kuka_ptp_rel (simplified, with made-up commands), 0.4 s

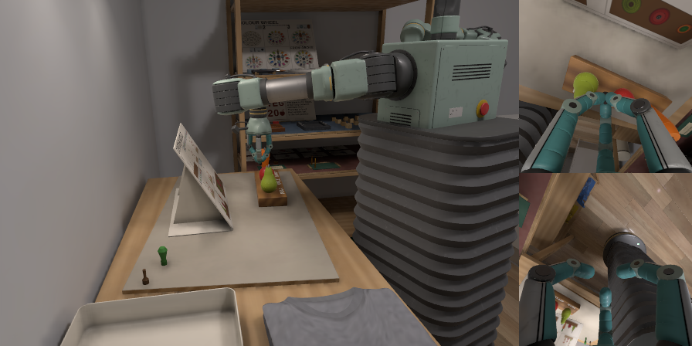R joints 113 59 -91 131 -109 119 43, 349 -260 1140, 0 0 -100, -98 17 0, 35, tips 0 -26 132, 22 13 132, -22 13 133. L joints 78 57 -83 105 -132 108 44, 472 320 961, 0 0 -100, 86 51 0, 2, tips 0 8 147, 7 -4 147, -9 -5 147. Torso joints 428. Base. Camera -646 893 1306, 85 -43 -30, -46 -89 -3

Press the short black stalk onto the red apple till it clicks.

R: PTP_REL {A1 0.18, A2 -0.04, A3 0.11, A4 0.04, A5 0.13, A6 0.16, A7 0.03}
R: GRIP(34.8)
L: PTP_REL {A1 2.62, A2 -8.14, A3 -2.62, A4 -6.34, A5 0.97, A6 -1.02, A7 -1.47}
L: GRIP(0.0)
L: SET_thumb({thumb_x 0.0, thumb_y -0.3, thumb_z -0.9})
SET_torso({t1 -1.1})
